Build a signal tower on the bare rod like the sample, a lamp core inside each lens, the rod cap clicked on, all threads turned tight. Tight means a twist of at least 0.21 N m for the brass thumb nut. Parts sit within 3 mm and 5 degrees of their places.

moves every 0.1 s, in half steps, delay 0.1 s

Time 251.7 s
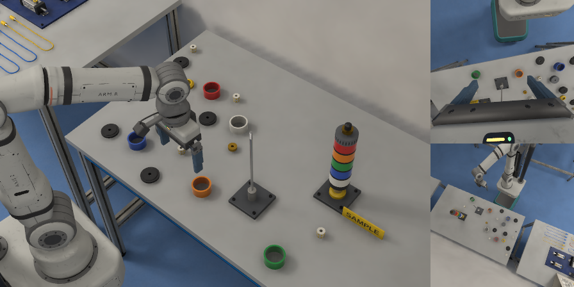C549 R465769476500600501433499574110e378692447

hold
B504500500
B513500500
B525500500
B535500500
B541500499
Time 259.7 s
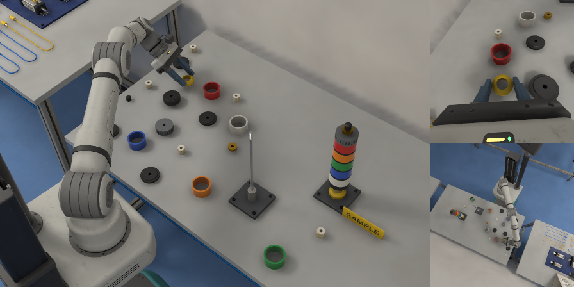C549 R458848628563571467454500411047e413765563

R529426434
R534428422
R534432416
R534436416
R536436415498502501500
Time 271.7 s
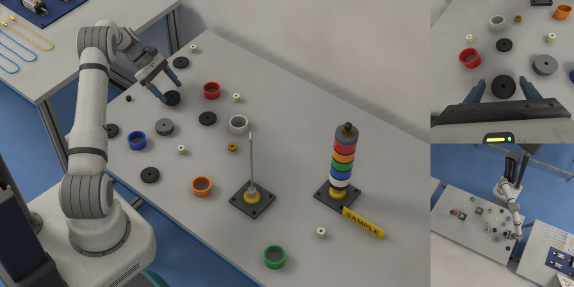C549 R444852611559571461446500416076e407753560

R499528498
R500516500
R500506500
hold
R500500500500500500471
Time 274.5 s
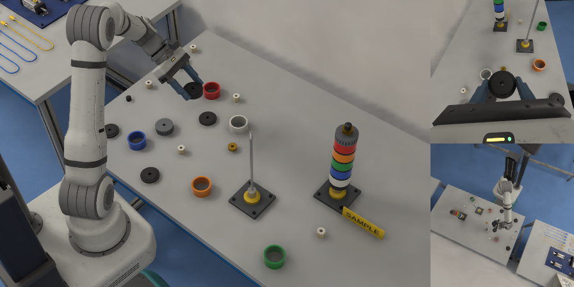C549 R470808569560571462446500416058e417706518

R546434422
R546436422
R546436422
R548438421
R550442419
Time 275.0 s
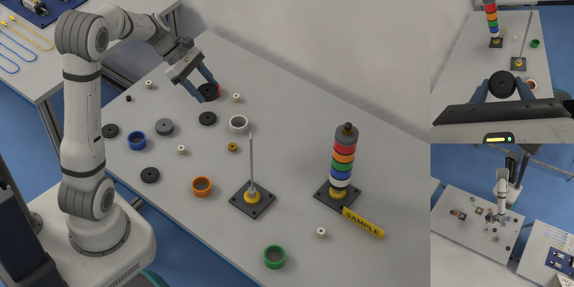C549 R482791548559571462446500416058e417697497

R549446417
R550452415
R552456412
R555466411
R555474411
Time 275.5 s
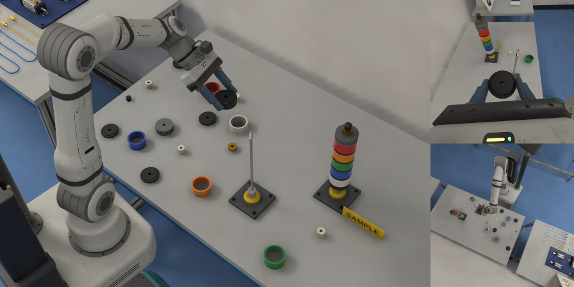C549 R495778526559571462446500416058e413693479

R551488416
R542500428
R533508447
R523512465498500501500
R513510481
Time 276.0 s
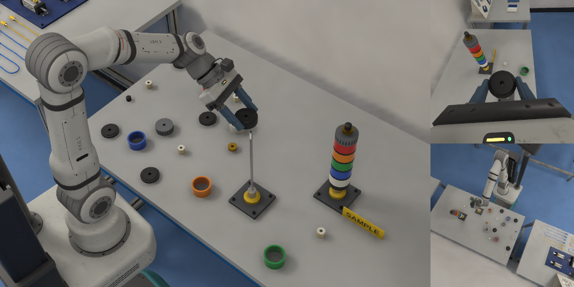C549 R507777507560571462446500416058e411692473

R507506489
R503502495
hold
hold
R500504500
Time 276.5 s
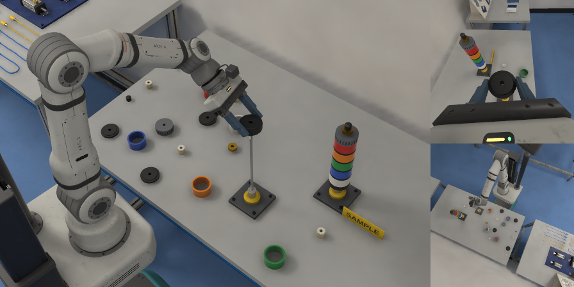C549 R508778505559571462446500416058e411692474

R500510500
R500514500
R500516500
R500520500
R500528500
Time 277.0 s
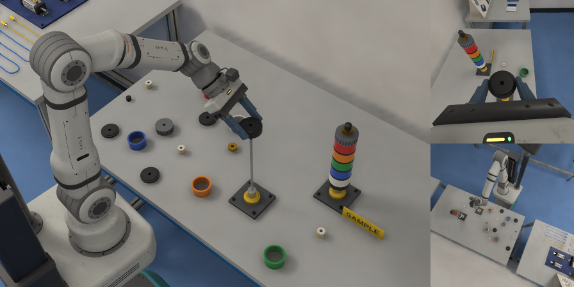C549 R508782505559571462446500416058e413692475

R500542500
R500558500
R501578502
R498592501
R498600501
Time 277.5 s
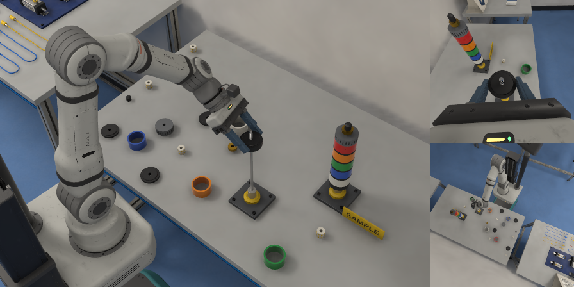C549 R508799505560570461446499416058e422694483

R498602501
R500602500
R500602500503500501500
R498602501
R498598501
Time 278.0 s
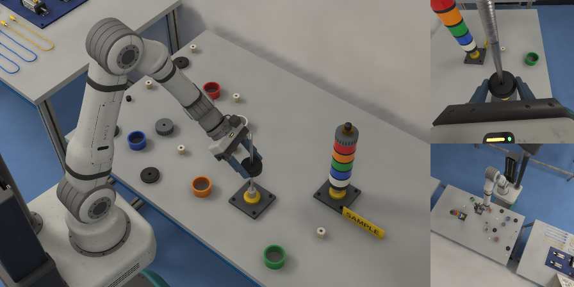C549 R508826505559571462446500416058e439703498

R498582501
R497562499
R497540499
R500526500
R500514500
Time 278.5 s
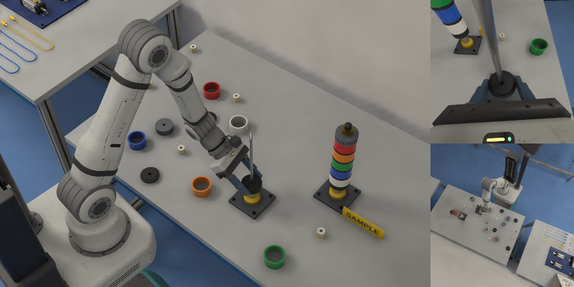C549 R508842505560571462446500416058e450712507

R500508500
hold
hold
R500500500500500500500
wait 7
R500500500500500500516
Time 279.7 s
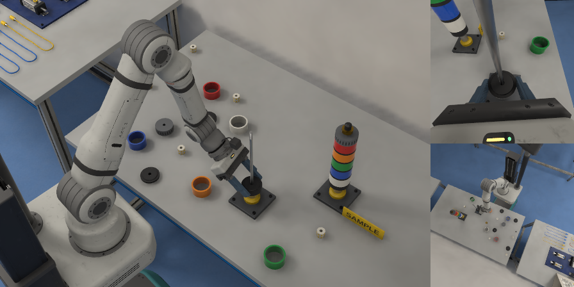C549 R508842505560570462446500416058e450713508

hold
hold
hold
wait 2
R489496506501500502500
R475492514
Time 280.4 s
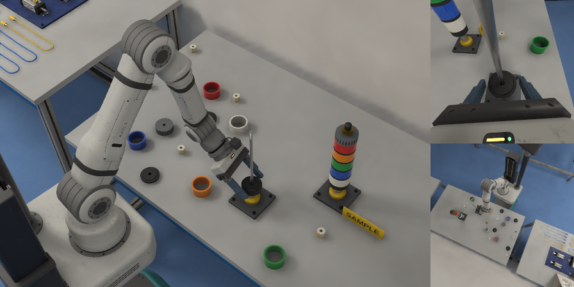C549 R508842505560570462446500416074e450712508

R457486524
R446478528501500502466
R440456511506502511500
R445436484513504521500
R464428453517504526500
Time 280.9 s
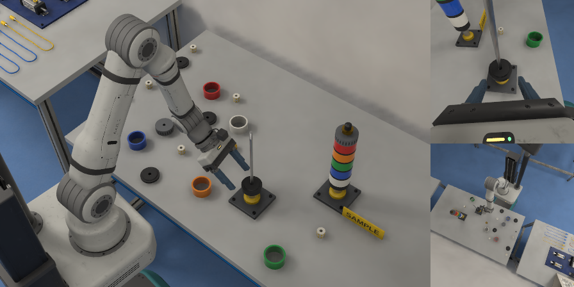C549 R496835510556575463445500416060e436703501

R487436433517504528500
R510450419516500524500
R524466412512496519500
R541488413508490512500
R558508420501484504500
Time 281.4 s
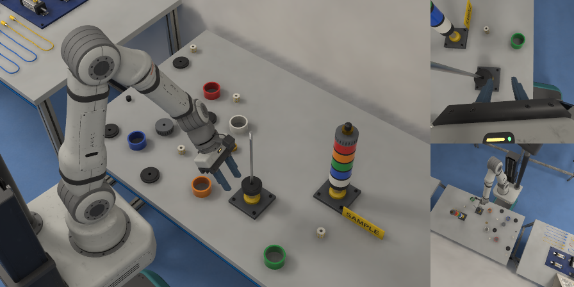C549 R496822490539589475446500416040e426694478

R573526434497480497500
R583536450495480491500
R590544465494482487500
R595546476493482485500
R598546485493482483500
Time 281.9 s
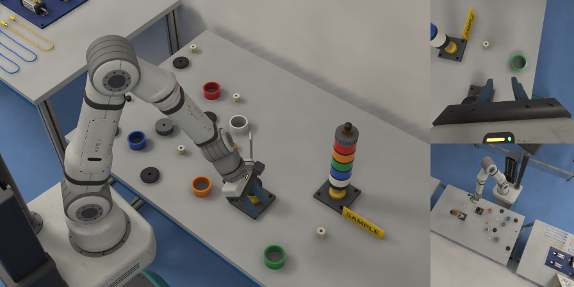C549 R516830476547586480460500408040e445701476

R600544491492484482500
R601544499494484481500
R601544506496486480500
R593538508496488482500
R581532510497488484500
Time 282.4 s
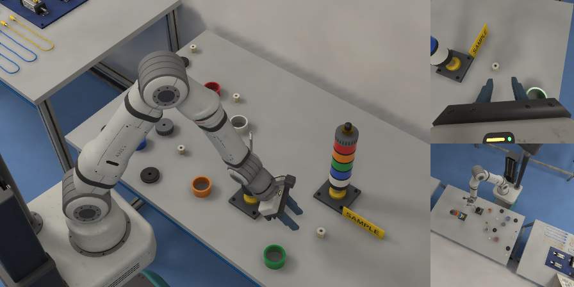C549 R542842473562577482472500404040e467714477

R561524508498490488500
R542518507499494490500
R525508507
R514504506499498496500
hold
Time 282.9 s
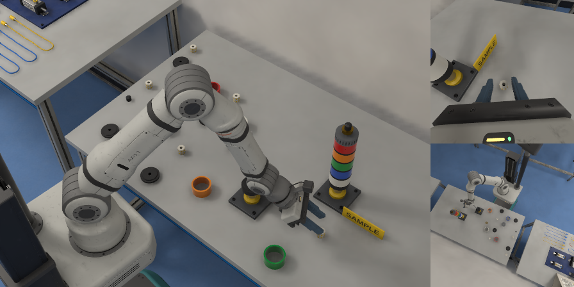C549 R554846475568571484478500403040e474721478

hold
hold
R501514497
R504528494
R504538494
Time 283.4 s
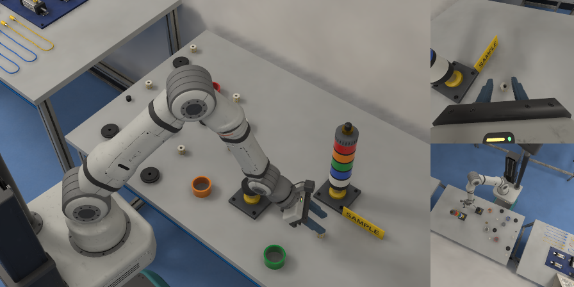C549 R555848474569571484478500402040e476723478

R503538495
R501530497
R501518497
hold
R500500500
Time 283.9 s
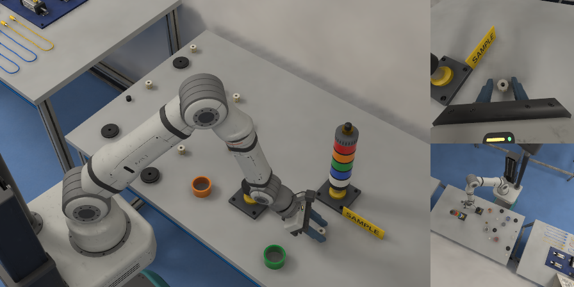C549 R556856473569571484478500402040e481728478

hold
R500500500500500500470
hold
hold
hold
hold
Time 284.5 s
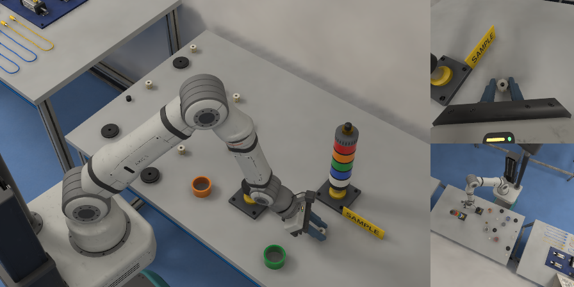C549 R556856473569571484478500402024e481728478

hold
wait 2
R500486500
R498468501
R492446501
R486430502
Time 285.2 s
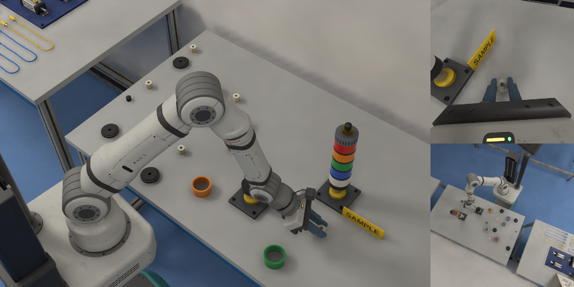C549 R555850473569571484478500402023e477723477

R480412504500502500500
R475398506500504500500
R471394509500504500500
R470394512500506500500
R468396517500508500500
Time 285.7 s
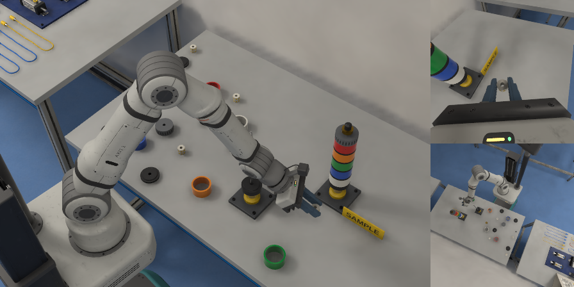C549 R549824475569570482475500403023e456706476

R465396522500508500500
R462400525500508500500
R460404525500510500500
R455406531498512501500
R451410537498512501500
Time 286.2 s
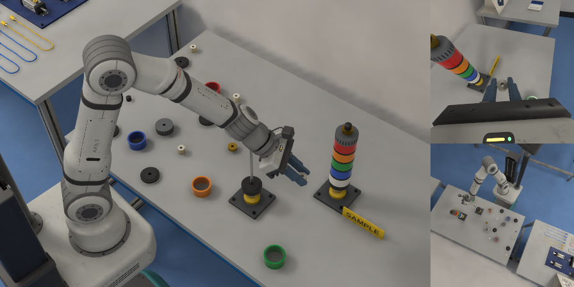C549 R538798482567570477467500406023e431695475

R444416541500514500500
R441424544500516500500
R432436551500518500500
R428450557500518500500
R429470554500516500500
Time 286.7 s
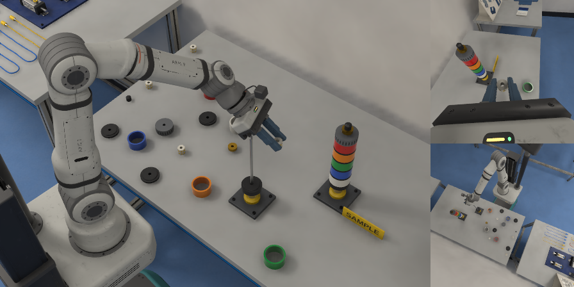C549 R521780495563570468455500411023e414692473

R437486547500516500500
R453500536501512502500
R467506527501508502500
R480508515498506501500
R490506507
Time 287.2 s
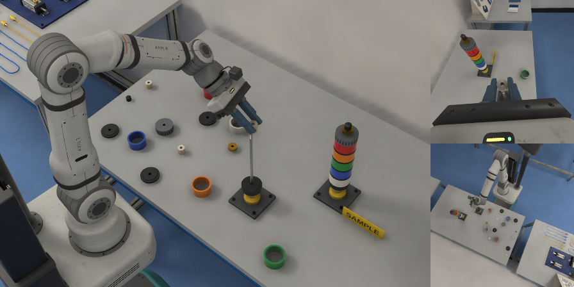C549 R509779504560571462447500415023e412692474

R497502503
hold
R500500500
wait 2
R500504500
R500510500
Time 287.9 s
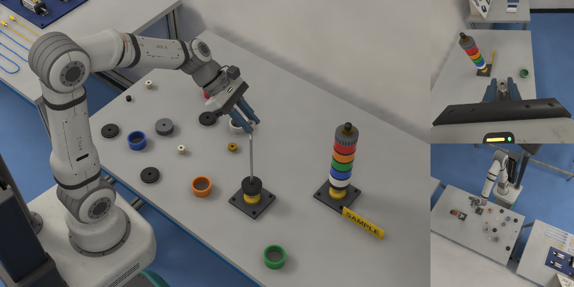C549 R509779505559571462446499416023e412692474

R500514500
R500516500
R500520500
R500528500
R500544500
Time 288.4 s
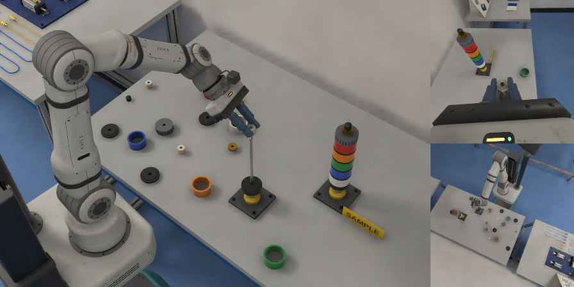C549 R509784505559571462446499416023e414692476

R500562500
R500584500
R498600501
R498608501503500501500
R500610500
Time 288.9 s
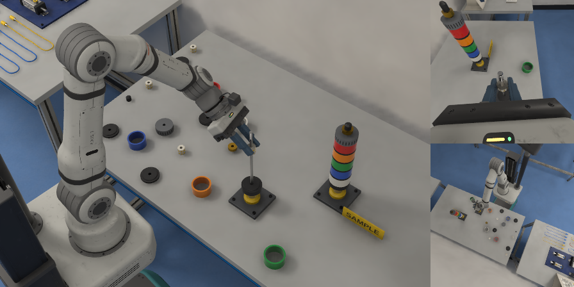C549 R509807505559570461446499416023e427696487

R500610500
R498606501
R498588501
R500568500
R500544500
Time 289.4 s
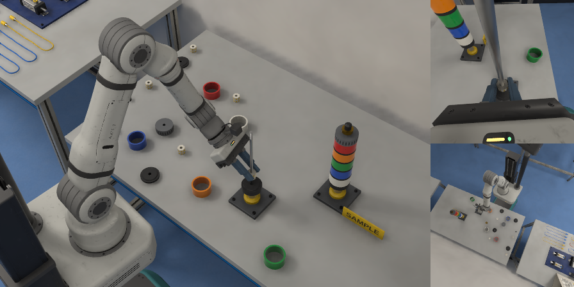C549 R509832505560571462446500416023e443706501

R500528500
R497516499
R499508498
R500502500
hold
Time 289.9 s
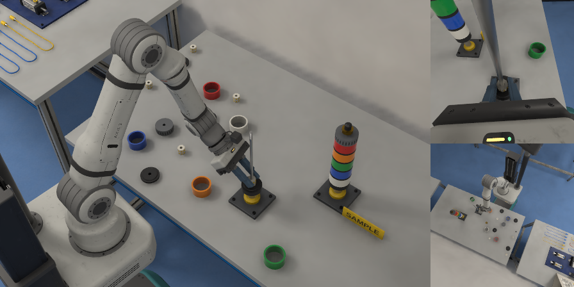C549 R509836505560571462446500416023e446708504

hold
R500502500500500500515
hold
hold
hold
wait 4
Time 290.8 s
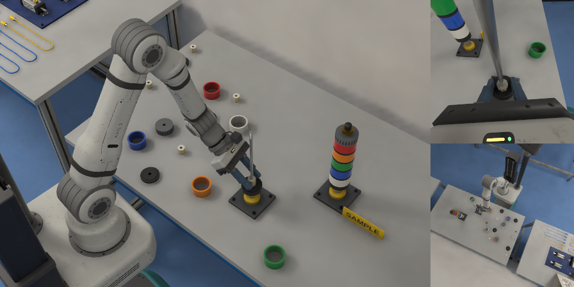C549 R509836505560571462446500416038e446709504

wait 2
R489496506
R478492516
R460486527
R450484541500500500537
R454490565
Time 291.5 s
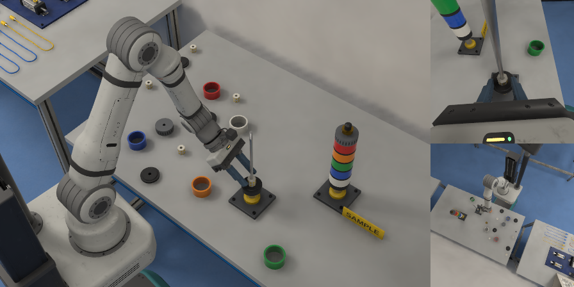C549 R503834509560571462446500416038e441707506

R464498589
R478508602
R489512604
R500516605
R505516606
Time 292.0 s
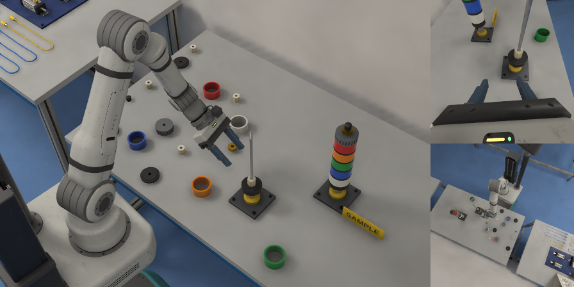C549 R496835533560571462446500416072e437713519

R508520604
R512522603
R514526603
R512526601
R510526589
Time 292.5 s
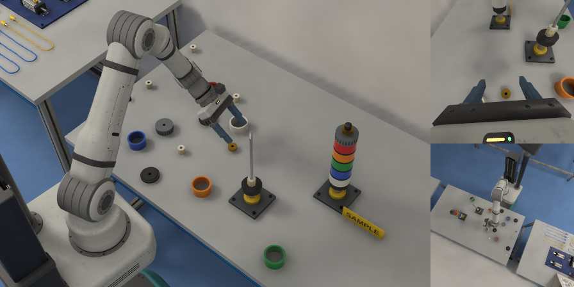C549 R498841560559571461446499416075e438726535

R510524577
R508518558
R505512541
R502508525
R500504515
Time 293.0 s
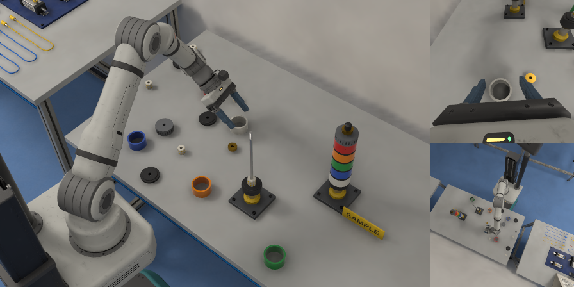C549 R500846576559571462446500416075e439735542

hold
hold
hold
R501514502
R499528503
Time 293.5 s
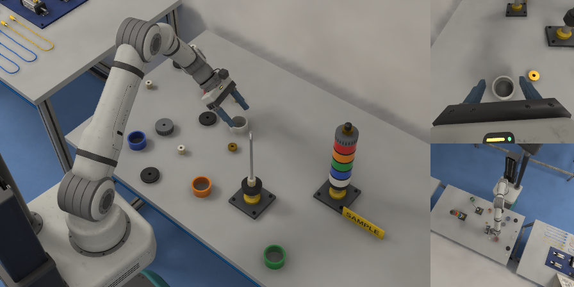C549 R500847578559571462446500416075e439736543

R499538503
R498536501
R500528500
R500516500
R500506500
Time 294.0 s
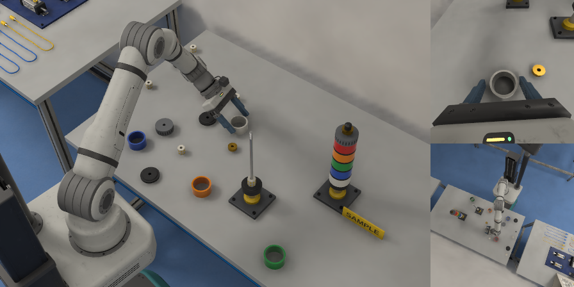C549 R500855578559571462446500416075e440742546

hold
R500500500500500500471
hold
hold
hold
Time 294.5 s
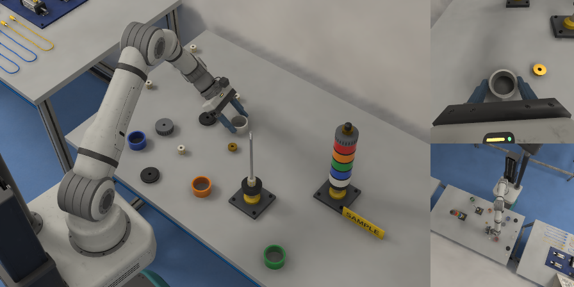C549 R500855578559571462446500416059e440742546

hold
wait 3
R500486500
R499470498
R499448490
R502432479
